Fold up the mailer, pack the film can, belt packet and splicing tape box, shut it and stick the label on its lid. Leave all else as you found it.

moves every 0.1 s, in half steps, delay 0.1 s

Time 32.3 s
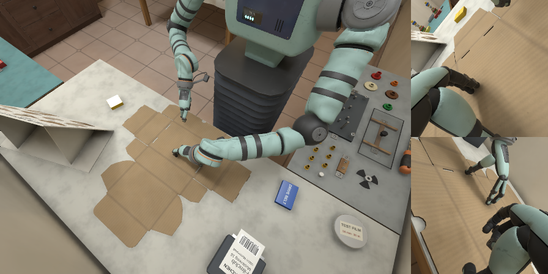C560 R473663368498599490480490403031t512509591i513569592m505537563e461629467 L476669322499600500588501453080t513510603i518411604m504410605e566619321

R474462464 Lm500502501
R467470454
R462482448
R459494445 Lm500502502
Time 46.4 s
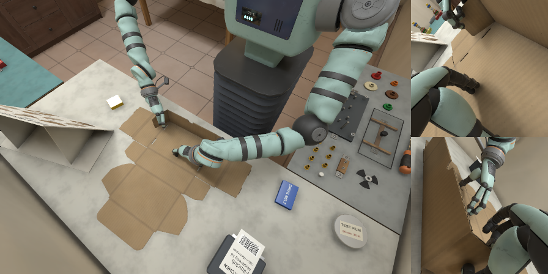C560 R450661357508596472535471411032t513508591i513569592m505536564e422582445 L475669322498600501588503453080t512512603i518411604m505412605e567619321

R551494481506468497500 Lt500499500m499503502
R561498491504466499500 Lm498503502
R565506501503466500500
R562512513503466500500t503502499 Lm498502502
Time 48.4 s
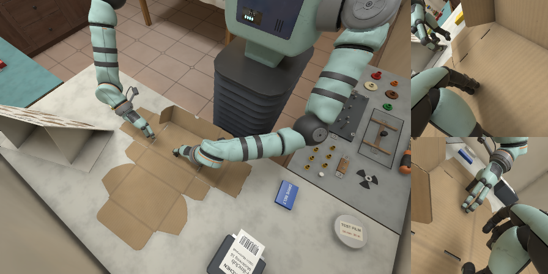C560 R436660343515598486566479428031t513509591i513569592m506536563e427567408 L476669322497600501588503452080t512510603i518411604m503411605e567619321

R448504469510530510500
R448512478508524509500
R451522489506516506500e507536490
R452532505
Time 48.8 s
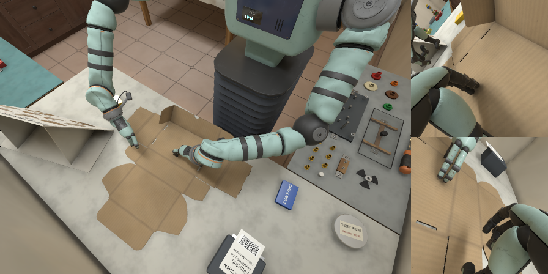C560 R424661336507599491551489415031t513509591i513569592m506536563e429569404 L476669322497600501588503452080t513510603i518411604m504411605e567619321

R464528509 Lm498500500
R486512505
hold
R500498500 Lt499500500
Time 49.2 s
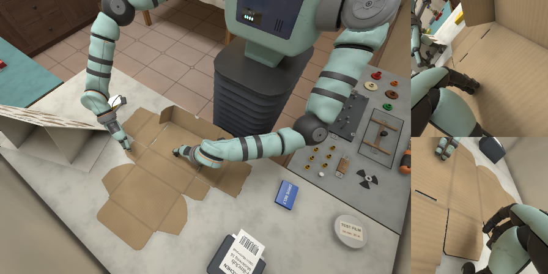C560 R416667337505600492549490413031t513509591i513569592m506536563e430577404 L476669322498600501588503452080t513510603i518411604m504411605e567619321

hold
Lt500499500m497500502
Lt500498500
hold
Lt500497501
Lt500497501m498499501
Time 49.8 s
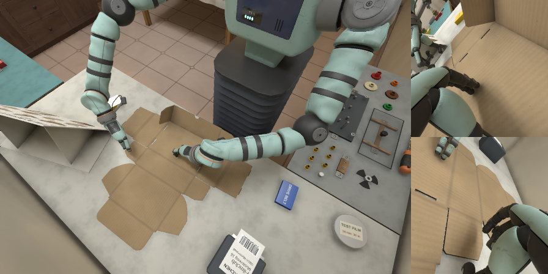C560 R416667337505600492549490413031t513509591i513569592m506536563e430577404 L476669322498600501588503452080t513509603i518411604m503411605e567619321

Lt500496501
hold
hold
hold
Lt501499500
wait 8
Lm497499500
hold
R501502499
R502512493500496500500
R505522487499492501500
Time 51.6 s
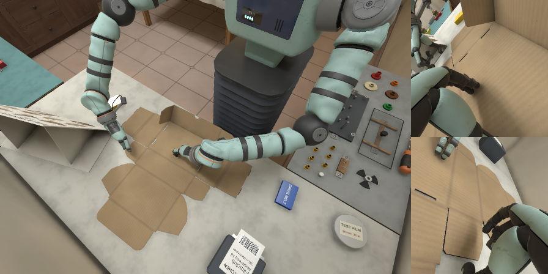C560 R416667337505600492549490413031t513509591i513569592m506536563e430577404 L476669322498600501588502452080t513507603i518411604m503410605e567619321

R505526485499492501500 Lm498499501
R503522486499494499500
R503512494500496500500
R504502499
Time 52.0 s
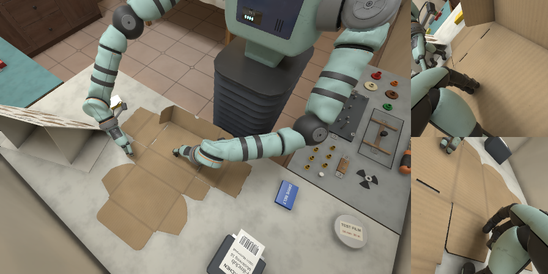C560 R417673334506599491553489416031t513509591i513569592m506536563e435587400 L476669322498600501588502452080t513507603i518411604m503410605e567619321

R509502497
R511502495
R514502492499500499500
R514502492
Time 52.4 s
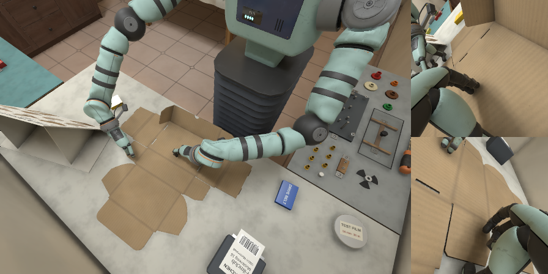C560 R418673333505600491554490416031t512509591i513569592m506536563e436586399 L476669322498600501588502452080t513507603i518411604m503410605e567619321

Rt501500501
hold
R506496497 Lm498499501
R506490497
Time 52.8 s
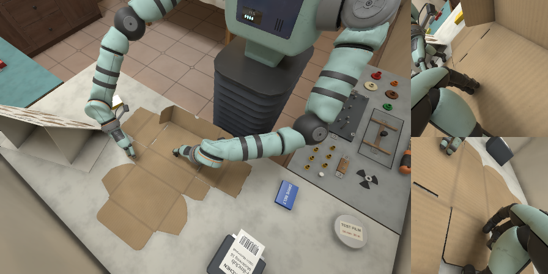C560 R419672333505599491554490416032t512508591i513569592m506536563e436586399 L476669322498600501588502452080t513507603i518411604m503411605e567619321

R506488497
R506484497t502503499
R507482499
R509478497t502503498 Lm498498501
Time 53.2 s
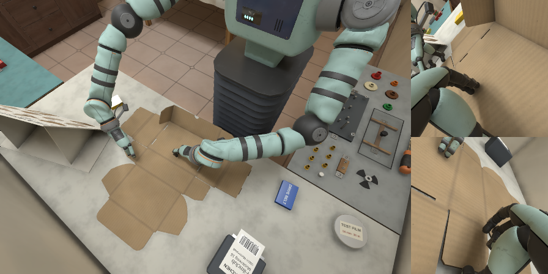C560 R419671332505599491554490417033t511507592i513569592m506536563e434583399 L476669322498600501588503452080t514507603i518411604m504411605e567619321

R511472495t503504498
R517466492
R523462486t504504498 Lt500499500
R532462481501502499500
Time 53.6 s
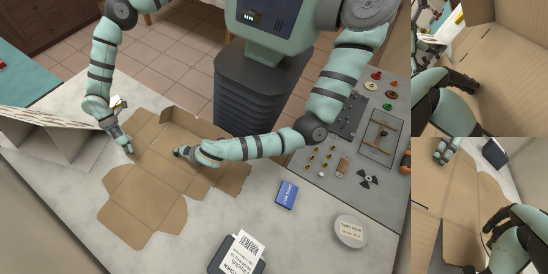C560 R420665332505599491554490417032t511508592i513569592m506536563e432577400 L476669322498600501588502452080t514507603i518411604m503411605e567619321

R544468471501508499500
R555482464499514499500 Lt499499500m498497500
R559502460499520499500t504503499
R559522460500526497500t503502499 Lt499502501m499497500
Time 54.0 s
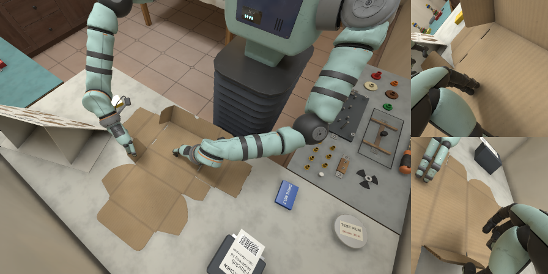C560 R427657327504599491549490414030t512510591i513569592m506536563e432567399 L476669322498600501588502452080t513506603i518411604m502411606e567619321

R553540460500530497500t502499500 Lt500503500m500497500
R542546463497530497500t500495501 Lm501498501
R535536470496530498500t500496501 Lt500504498
R530536479497528500500t499496500 Lt498504498m499499501
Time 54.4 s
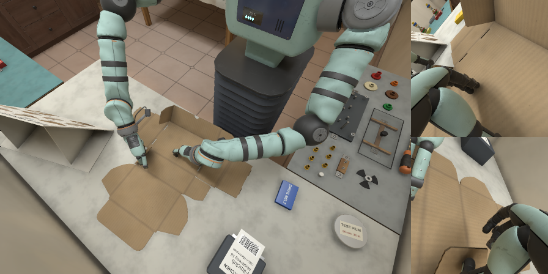C560 R438662318503600491531490405028t515512590i513569592m506536563e435570394 L476669322498600501588502453080t515507604i518411604m503409605e567619321

R521532488499522501500t499497500
R507518496t499498500
R496488504500494500500t499499500 Lt499500501m500501501
R486460514500480500500t499499500 Lt500500501
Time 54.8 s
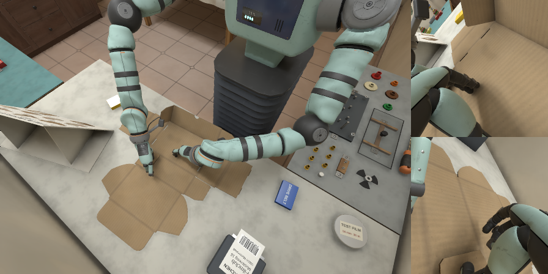C560 R443669315501599490516490402031t514509591i513569592m506536563e437576393 L476669322498600501588502453080t513510602i518411604m503408605e567619321

R477456522500474500500t499500500 Lm500502501
R468464528499474499500t499500500
R463474530500474500500 Lm500502501
R464476532500478500500t500501500 Lm501503501
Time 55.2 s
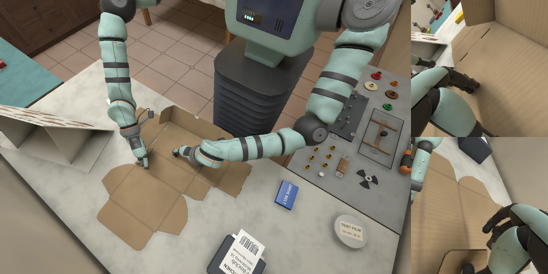C560 R439662318503599490530490405032t513508591i513569592m506536563e434569396 L476669322498600501588502453080t513510603i518411604m503408605e567619321

R475458526500488500500t500501500
R485446528500494500500
R483462558501492499500
R475484587501488499500 Lm500503501
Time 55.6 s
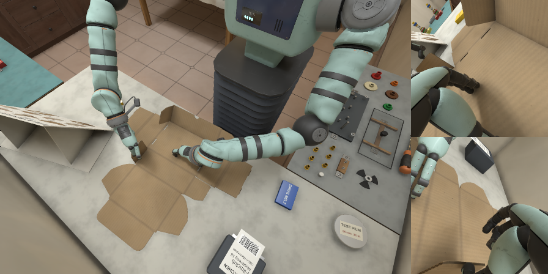C560 R432653325504599490542489410031t513509591i513569592m506536563e430562401 L475669322498600501588502453080t513511603i518411604m503409605e567619321

R472498601500486500500
R471504605500484500500 Lt500499500m501504502
R469506604501484499500 Lm501504502
R471508603501486499500 Lt500498500m501504502
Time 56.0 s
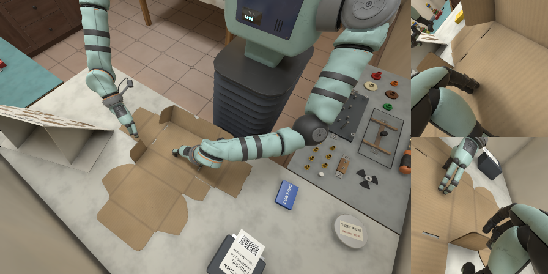C560 R427652343504599490550489414031t513509591i513569592m506536563e424558417 L475669322498600501588502453080t513511603i518411604m503409605e567619321

R472512601501486499500
R475522596503486500500 Lt500497500m501505502
R477536574 Lt500497501
R480548552 Lt501496501
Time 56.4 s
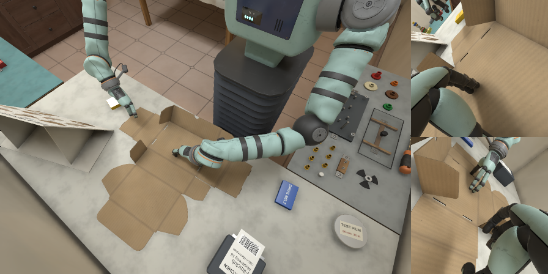C560 R420655368506599491560489421031t513509591i513569592m506536563e421558431 L475669322498600501588502453080t513509603i518411604m503409605e567619321

R484554538
R488548531 Lt501496501
R494526517500500500500 Lm501505502
hold
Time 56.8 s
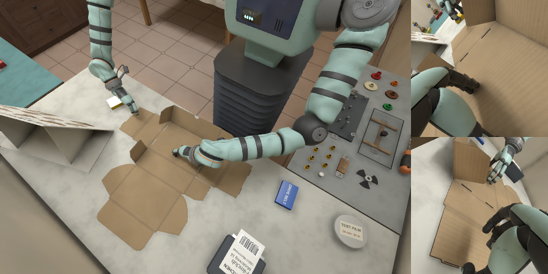C560 R416666378506599492561489421031t513509591i513569592m506536563e420567434 L475669322498600501588502453080t513507603i518411604m503410605e567619321

Lt500498500m501506501
hold
hold
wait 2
Lm501506502
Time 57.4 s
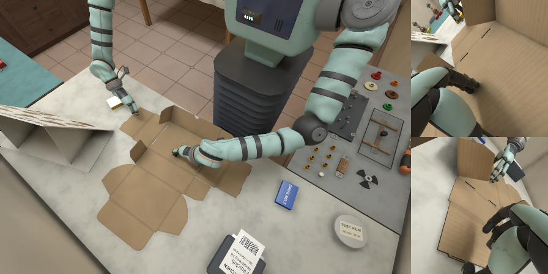C560 R415667378506599492561489421031t513509591i513569592m506536563e420568434 L475669322498600501588502453080t513507603i518411604m503410605e567619321

hold
hold
hold
hold
Lm502507502
hold
hold
hold
Lm501507503
hold
hold
Lm501507502
hold
hold
hold
Lm501507501
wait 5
R504508499
R506518497500498500500
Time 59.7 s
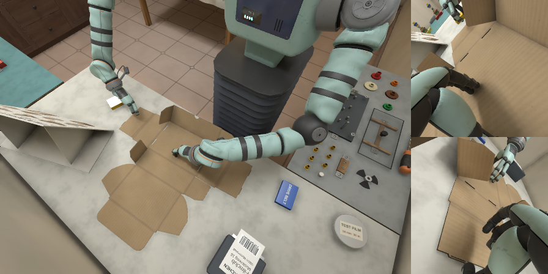C560 R415667378506599492561489421031t513509591i513569592m506536563e420568434 L475669322498600501588503453080t513506603i518411604m503410605e567619321

R504522496
R504522496
R504512499
R504502499
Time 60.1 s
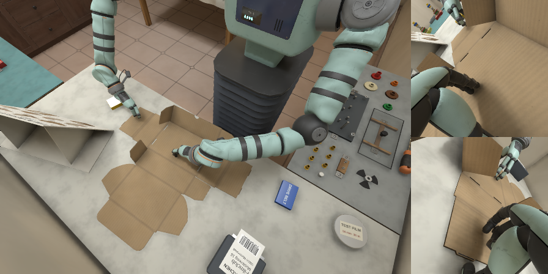C560 R416672378507599492561489422031t513509591i513569592m506536563e421572432 L475669322498600501588502453080t513506603i518411604m503410605e567619321

R509500497
R513500493 Lm502508502
R514500492
R514500492
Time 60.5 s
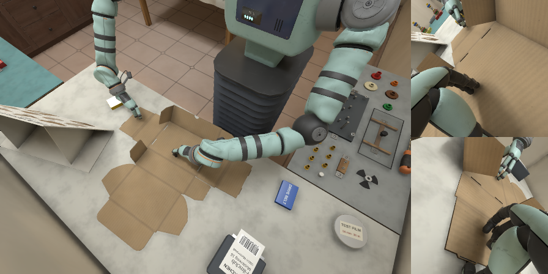C560 R417672377506599492561490422031t512509591i513569592m506536563e421572432 L475669322498600501588502453080t513506603i518411604m503410605e567619321

R510500496
R509500497
R509494497t502501500
R507486496
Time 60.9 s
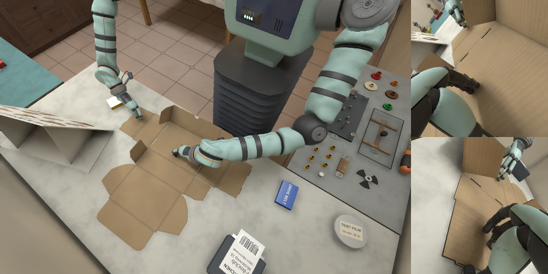C560 R418672376506599492562490422032t511508591i513569592m506536563e421572432 L475669322498600501588502453080t513507603i518411604m503410605e567619321

R506480497
R509476497t502502499
R510470496t501503499
R513464493t501503499 Lm501506502
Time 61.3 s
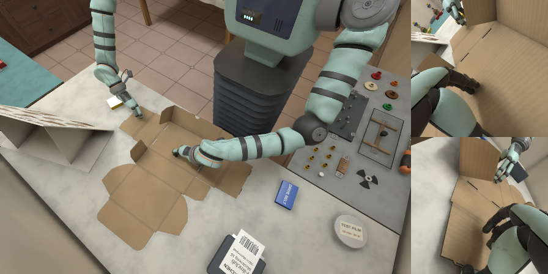C560 R419669376506599492562490422033t513507592i513569592m506536563e420569433 L475669322497600501588503453080t513507603i518411604m504411605e567619321

R519460488
R526456484t501504499
R533456479t500503499 Lm501504501
R537458475t499500500
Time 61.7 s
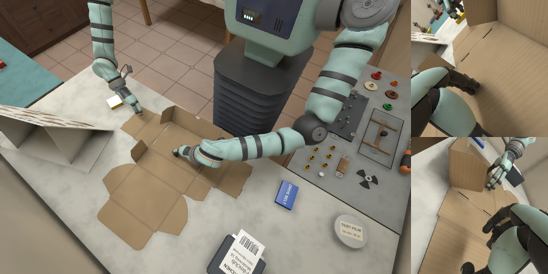C560 R422661374506599492561490422031t514510591i513569592m506536563e420562434 L475669322497600501588503453080t513507603i518411604m504412606e567619321

R544470471 Lm501504501
R552486470t499498500 Lm500503501
R553498469
R550500469
